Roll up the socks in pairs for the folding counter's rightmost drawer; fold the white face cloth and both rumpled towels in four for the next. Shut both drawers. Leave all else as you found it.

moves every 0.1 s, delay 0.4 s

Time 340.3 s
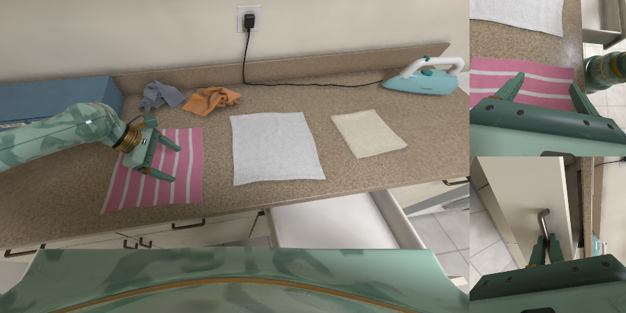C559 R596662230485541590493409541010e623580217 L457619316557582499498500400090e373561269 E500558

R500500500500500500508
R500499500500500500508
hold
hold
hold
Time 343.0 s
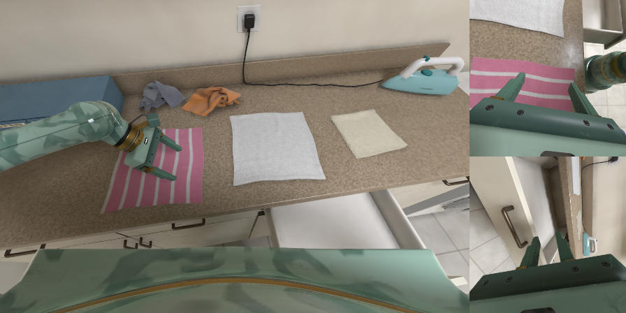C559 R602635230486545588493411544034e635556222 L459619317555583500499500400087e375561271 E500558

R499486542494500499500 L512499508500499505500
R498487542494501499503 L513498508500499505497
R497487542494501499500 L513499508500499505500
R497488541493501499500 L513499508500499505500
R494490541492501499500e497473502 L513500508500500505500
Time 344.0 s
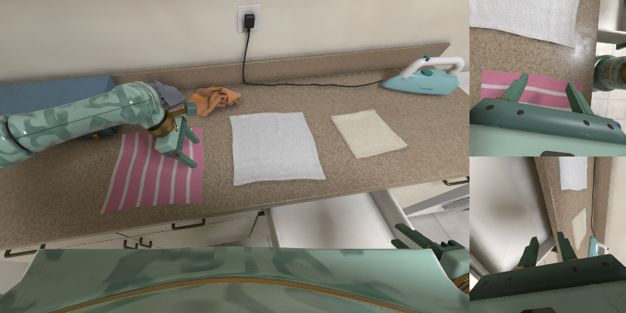C559 R599623274492566575492425565037e637523233 L472619326539592500500500400071e389563288 E500558

R484497538487501499500 L514501510500500505500
R485497537488501499500 L513500510500500505495
R486496538488501498500 L514501509500499505500
R486497539488502498500 L514501509501499505497
R485498538487502499500 L514502509500500505500
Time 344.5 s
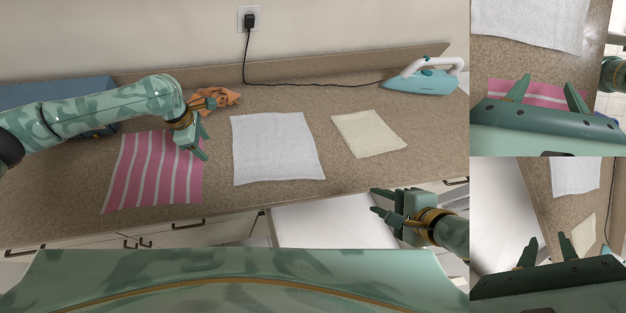C559 R592621295495581559492441581040e637525237 L480620331531595500502499400068e400562296 E500558

R484501537487501500503 L515503510500499506497
R483504537487500500500 L515505511500499506500
R483507538488500499500 L515508511500499506496
R483509538488500499500 L514510511500499506500
R484511538488500499500 L515510511500499506497
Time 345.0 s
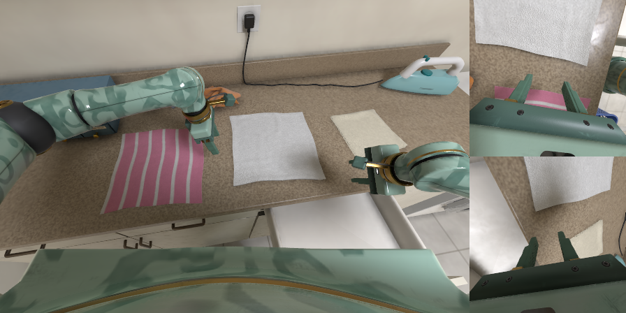C559 R584621315498592539494461592043e634559241 L487621337521598500503499400057e412561303 E500558

R485511538488501499500 L516511511500499507500
R486511538489501498500 L516511511501500507497
R487510536490501498500 L515510510501500506500
R488509532491501499500 L512509509500499506500
R490507525493501499500 L510507507500499505500
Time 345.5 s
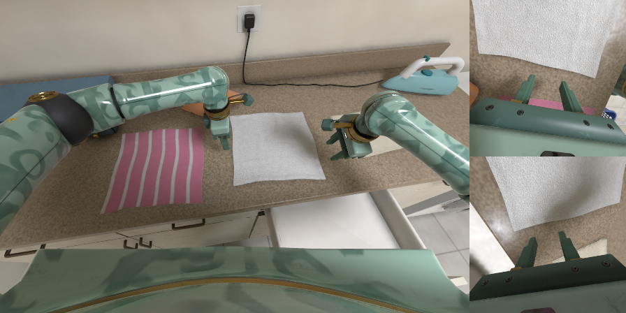C559 R576626335498599517493483598043e617578266 L495626342510600499505499400050e428561307 E500558

R493506517495501499500 L508505505
R498504509497501499500 L504502502501500501500
hold
hold
hold
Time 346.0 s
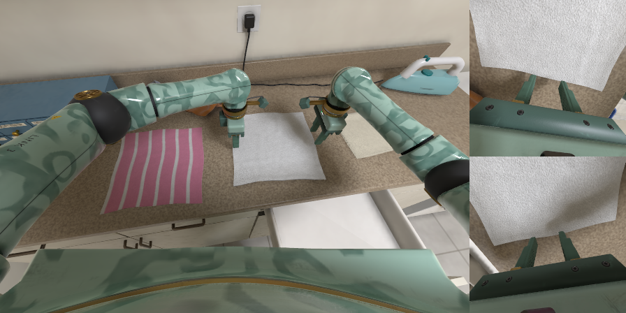C559 R570630350500600501494499600043e600579284 L501631347501600499506499400047e442561307 E500558

L500500500
hold
R500501499 L500501500
R500503499 L500503499
R500507499 L500507499
R500511499 L501511498
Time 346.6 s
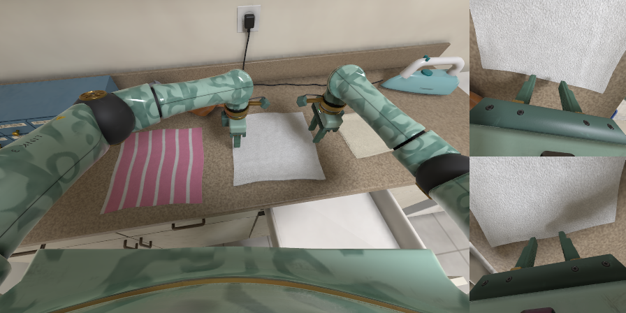C559 R570631351500600500495500600043e599578285 L502631347500600500506500400047e443561307 E500558

R501514498 L501513498
R501515498 L501514498500500501500
R501513498 L501513498
R501509499 L501510498500500500500
R501506499 L500506499
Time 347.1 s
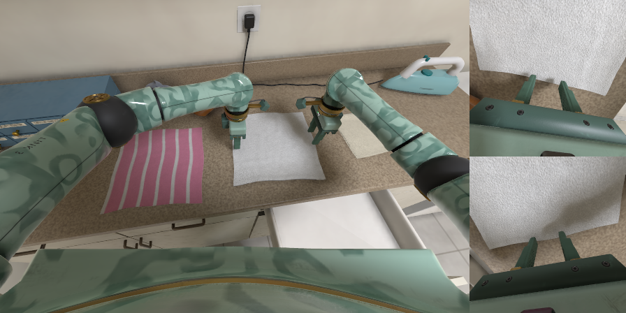C559 R570634351500600500495500600043e598580284 L502635347500600500506500400047e444564306 E500558

hold
L500500500500500500497
L500500500500500500496
L500500499500500500508
hold
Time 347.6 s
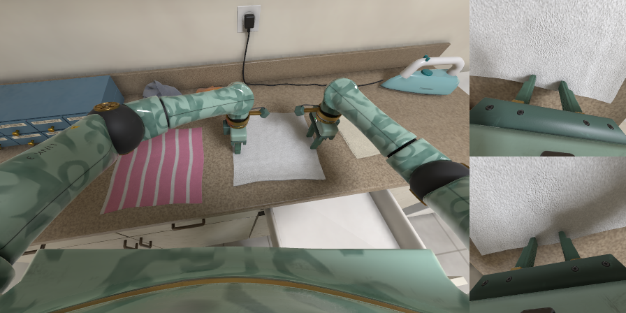C559 R571640350500600500495500600043e597582283 L502640346500600500506500400047e446566305 E500558

hold
hold
hold
hold
L500500500
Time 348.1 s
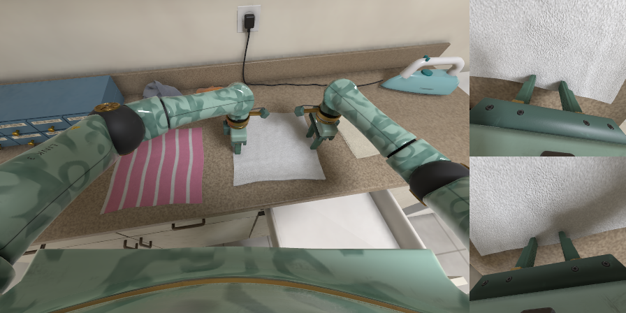C559 R571640350500600500495500600043e597582283 L502640346500600500506500400046e446566305 E500558

R499501499 L500501500
R499502499 L500502500
L500502500
L500502500
R500502500
R500502500500499500495 L500502500500500500494
R500502500
R500502500500500500500
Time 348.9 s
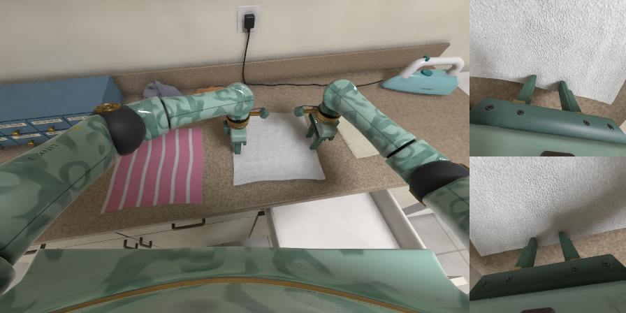C559 R571640350500600500495500600043e597582283 L502640346500600500506500400045e446566305 E500558

hold
R500502500500500500496 L500503500500500500496
hold
L499502499
hold
R500503500500500500495 L500502500500500500495
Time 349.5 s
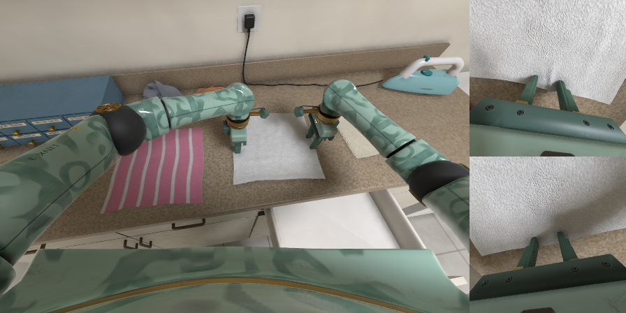C559 R571640351500600500494500600035e597582284 L502640347500600500506500400035e446566305 E500558

hold
R500502499
L500503500
R500502500500500500495 L500502500500500500496
hold
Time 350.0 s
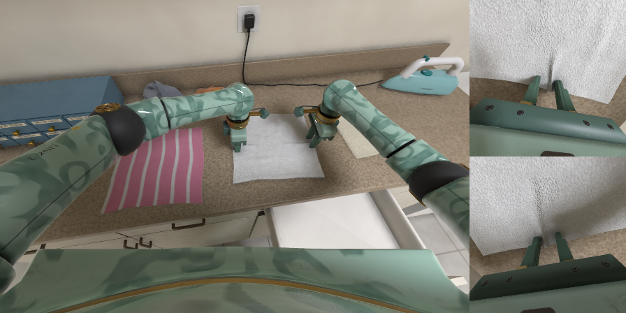C558 R571640351500600500494500600030e597582284 L502640346500600500505500400030e446566305 E500558

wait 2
R501503500500500500496 L499503500500499500495
hold
R501502499 L499502500
hold
R500502500500501500495 L500503500500500500495
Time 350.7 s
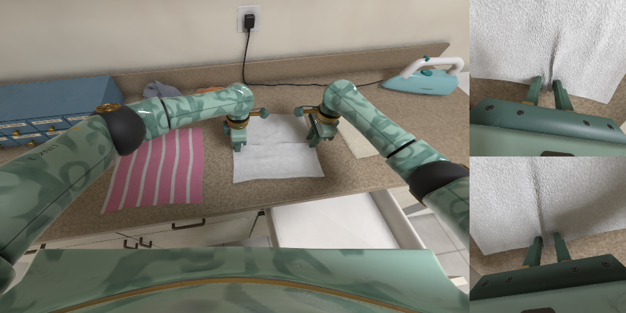C559 R571640351500600501494499600021e597582283 L502640346500600500505500400022e446567305 E500558

hold
R500503500 L500502499
hold
R500502500499500500495 L499502500499500501496
hold
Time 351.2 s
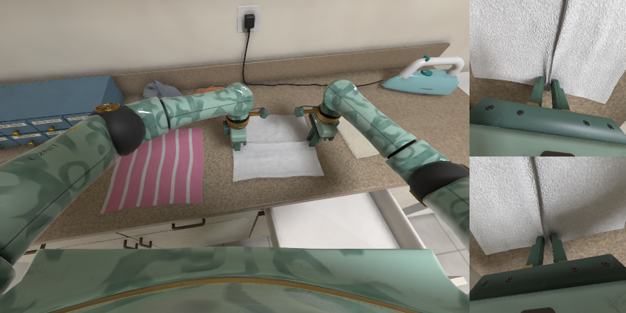C559 R571640351500600501494499600016e598582283 L502640347500600500506500400017e446567305 E500558

L500503500500500500500
hold
R501502499500500500497 L499502500500500500496
R501502499500500500497
hold
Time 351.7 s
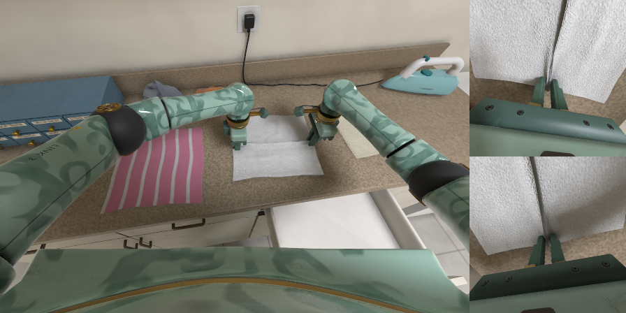C559 R571640351500600500494500600012e597582284 L502640346500600500506500400013e446566305 E500558

R500503500
R500503500500500500497 L500503500500500500497
hold
R501502499 L500502499
hold
hold
